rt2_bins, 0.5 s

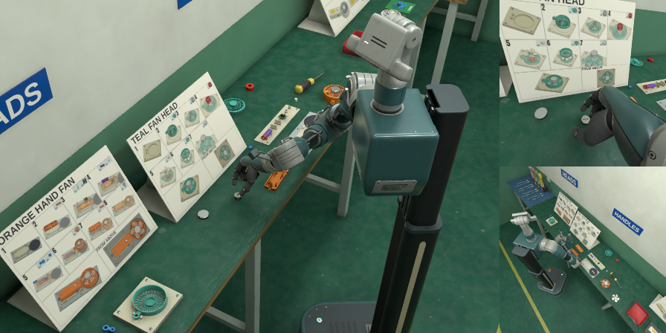R 415 -165 77, 45 22 -87, 42 -91 -1, 22, tips 15 21 124, 15 72 126, 6 44 75, -10 40 66, -21 39 60. Base. Camera 419 1184 1337, -2 -75 -66, -100 3 0

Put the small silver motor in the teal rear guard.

0 112 104 119 127 130 111 197 128 128 128 128 128 128 128 128 128 128 128 128 128 128 128 128 128 128
